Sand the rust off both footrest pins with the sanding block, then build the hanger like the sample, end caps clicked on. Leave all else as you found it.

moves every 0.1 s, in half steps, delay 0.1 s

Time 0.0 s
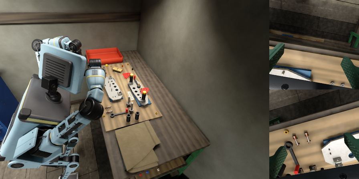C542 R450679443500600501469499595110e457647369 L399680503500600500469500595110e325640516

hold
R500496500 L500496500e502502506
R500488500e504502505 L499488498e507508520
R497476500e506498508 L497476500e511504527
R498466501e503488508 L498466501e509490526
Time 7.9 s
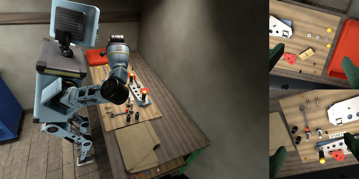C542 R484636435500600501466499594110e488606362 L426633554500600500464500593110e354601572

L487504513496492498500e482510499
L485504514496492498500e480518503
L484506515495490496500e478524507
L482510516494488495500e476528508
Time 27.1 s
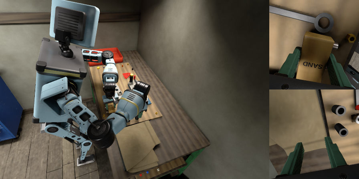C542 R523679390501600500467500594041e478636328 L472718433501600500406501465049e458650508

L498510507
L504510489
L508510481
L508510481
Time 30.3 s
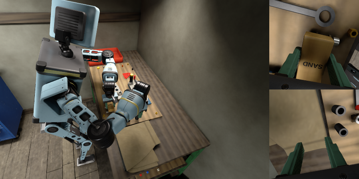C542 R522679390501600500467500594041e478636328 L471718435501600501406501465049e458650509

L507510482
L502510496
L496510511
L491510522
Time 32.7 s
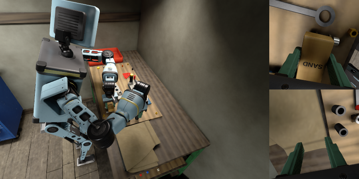C542 R522679390501600500467500594041e478636328 L471718435501600501406501465049e458650509

L508510481
L502510496
L494510512e500496510
L491510522
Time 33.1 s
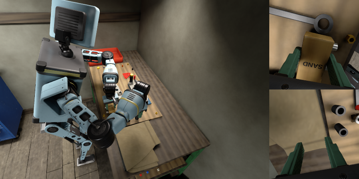C542 R522679390501600500467500594041e478636328 L473718432501600501406501465049e458650506

L491510522
L498510507
L504510492
L508510481
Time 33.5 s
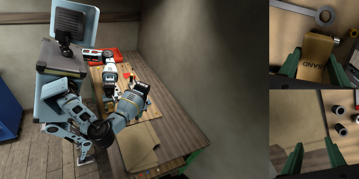C542 R522679390501600500467500594041e478636328 L471718435501600501406501465049e458649509

L508510481
L501510494
L494510512
L491510522
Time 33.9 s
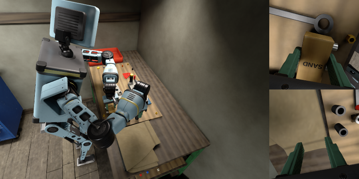C542 R522679390501600500467500594041e478636328 L473718432501600501406501465049e458649506

L491510522
L498510507
L503510490
L505510481
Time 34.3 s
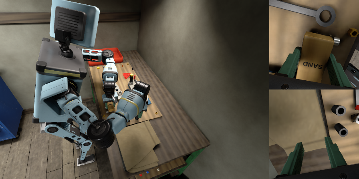C542 R522679390501600500467500594041e478636328 L471718435501600501406501465049e458649509

L507510482
L502510496
L496510511
L493510520
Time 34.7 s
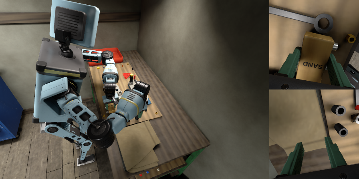C542 R522679390501600500467500594041e478636328 L472718432501600501406501465049e458649506

L493510520
L496510508
L503510490
L505510481
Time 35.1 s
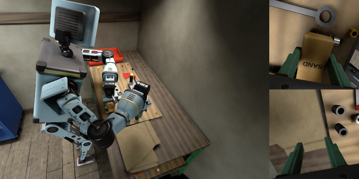C542 R522679390501600500467500594041e478636328 L471718435501600501406501465049e458649509

L505510481
L502510496
L496510511
L491510522
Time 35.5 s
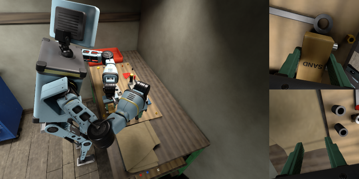C542 R522679390501600500467500594041e478636328 L472718432501600501406501465049e458649506

L491510522
L499510508
L504510492
L508510481
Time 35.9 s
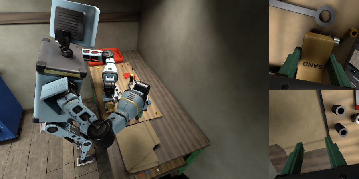C542 R522679390501600500467500594041e478636328 L471718435501600501406501465049e458649509

L508510481
L502510496
L496510511
L491510522
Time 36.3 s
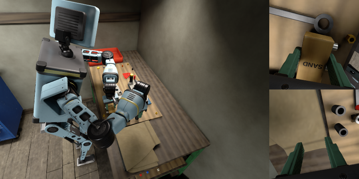C542 R522679390501600500467500594041e478636328 L473718432501600501406501465049e458649506

L491510522
L498510507
L503510490
L508510481
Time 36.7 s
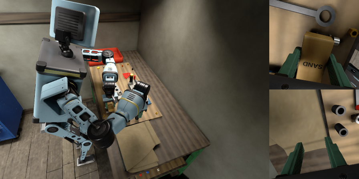C542 R522679390501600500467500594041e478636328 L471718435501600501406501465049e458649509

L508510481
L501510494
L494510509
L494510512
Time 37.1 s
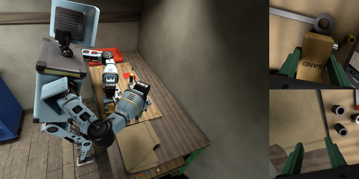C542 R522679390501600500467500594041e478636328 L473718432501600501406501465049e458650506

hold
hold
L499488506
L502464509501496502500
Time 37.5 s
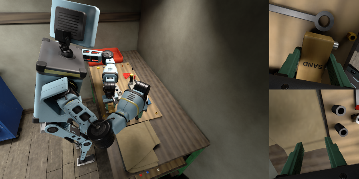C542 R522679390501600500467500594041e478636328 L472718433501600501406501465049e458649507

L512438519500482500500
L521426534500466500500
L528426547500458500500
L533436553498460501500
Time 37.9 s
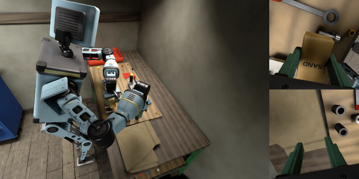C542 R523679390501600500467500594041e478636328 L474707437501600502412501453049e457643512

L530452545500468500500
L521468534500476500500
L512482519500486500500
L506492508500494500500
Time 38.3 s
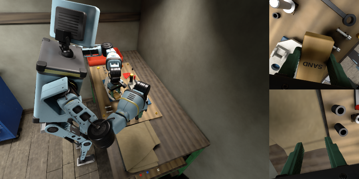C542 R523679390501600500467500594041e478636328 L481695447501600501427501432049e456637520

hold
hold
hold
L499504526500498500500
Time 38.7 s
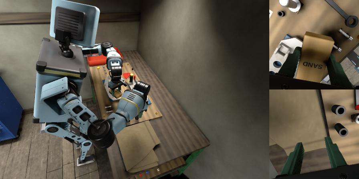C542 R523679390501600500467500594041e478636328 L481694448501600501429501430049e456637521

L497506555500494500500
L495508582500492500500
L494508598500490500500e470498586
L496510604500490500500e464498588
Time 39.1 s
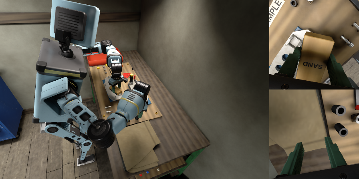C542 R523679390501600500467500594041e478636328 L481695459501600501431501427049e453637531

L496510604501490502500e459502584
L495508602501490502500e455504580
L495508605500490500500e448504577
L493510603500490500500
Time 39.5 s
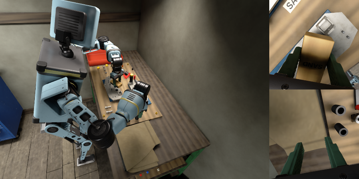C542 R523679390501600500467500594041e478636328 L479698485500600501438501421049e444637550

L495508602500490500500
L495510602501490502500
L496508604503490500500
L496508604502490499500
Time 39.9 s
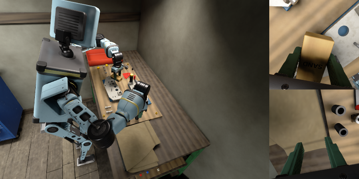C542 R523679390501600500467500594041e478636328 L478700505500600500444500417049e431639566

L496510604500490500500e438500545
L496510604501490502500
L495508602500490500500
L495510602500490500500
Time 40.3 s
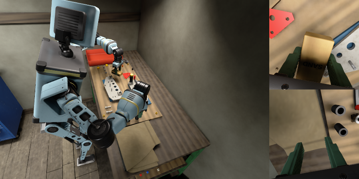C542 R523679390501600500467500594041e478636328 L477701528500600501450501413049e417640576

L496510604502490499500
L495516602503490500500
L495524599500490500500
L498538592500490500500
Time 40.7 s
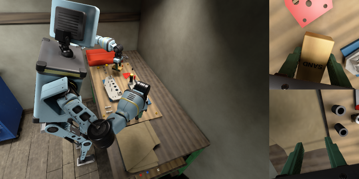C542 R523679390501600500467500594041e478636328 L475705554500600501458501409049e405643582

L496550581500490500500e479514509
L497554552
L499548526502496499500
L499530508
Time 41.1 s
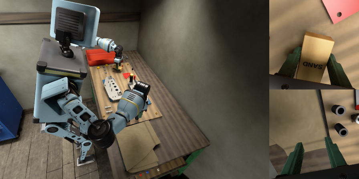C542 R523680390500600500467500594041e478637328 L475715568499600500463500407049e400647584

L498514501
L500506500
L502508499
L502510499
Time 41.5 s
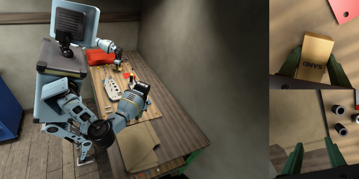C542 R523679390501600500467500594041e478637328 L475719570500600501464501407049e400648584

L500512500
L500510500
L500508500
hold
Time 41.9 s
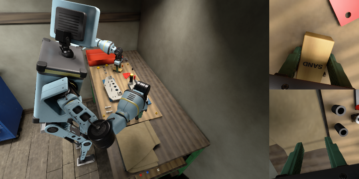C542 R523679390501600500467500594041e478637328 L475722569500600501464501407049e401649584

hold
L500500500500500500521
hold
hold
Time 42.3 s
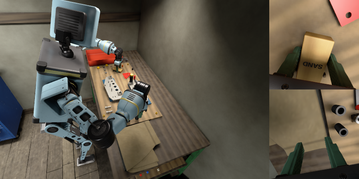C542 R523679390501600500467500594041e478637328 L475722569500600501463501407059e401650584

hold
hold
hold
L500480500
L501456504500502500500
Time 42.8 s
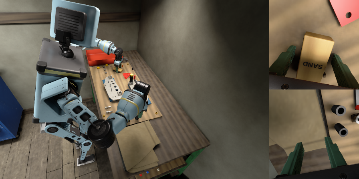C542 R523679390501600500467500594041e478637328 L475722569500600501464501407070e401650584

L507440515500512500500
L512438529500524500472
L522456551500534500500
L531482570500542500500
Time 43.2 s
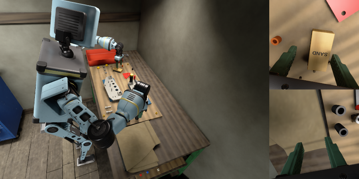C542 R522679390501600500467500594041e478637328 L477709574500600501452501412059e400646584

L533504576500544500500
L530516573500542500500
L523524553500532500500
L513526530503522500500
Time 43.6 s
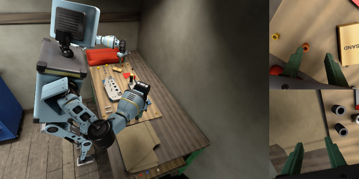C542 R523679390501600500467500594041e478637328 L483710590499600500427500431042e406646582

L507518515503512500500
L503508508
L500504503500502500500
L500502500
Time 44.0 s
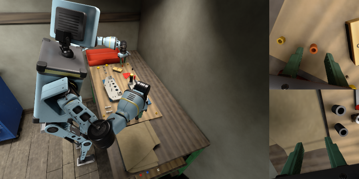C542 R523679390501600500467500594041e478637328 L485713593499600501422500437042e410648580

hold
hold
L498510504e497496500
L495522506
L496532505
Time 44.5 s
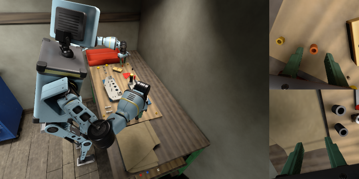C542 R523679390501600500467500594041e478637328 L484715594499600501422500438042e410648580

L498538501
L500534500
L500526500
L500514500
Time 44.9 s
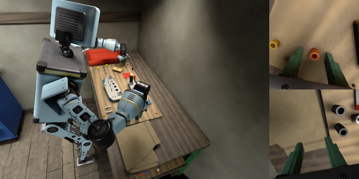C542 R523679390501600500467500594041e478637328 L484722594499600501422500438042e410651580

hold
hold
L500500500499500498460
L500500500499500498460
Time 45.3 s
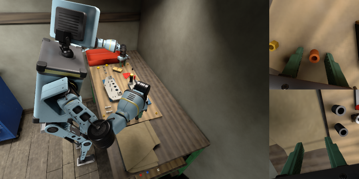C542 R523679390501600500467500594041e478637328 L484723594499600501422500438041e410652580

L500500500500500500466
hold
hold
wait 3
L500474493
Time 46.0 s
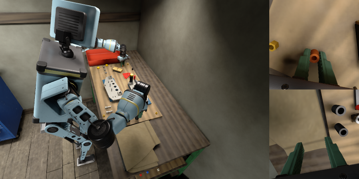C542 R523679390501600500467500594041e478637328 L484723594499600501422500438017e410652580

L497448480
L493442448
L486454415
L485470398
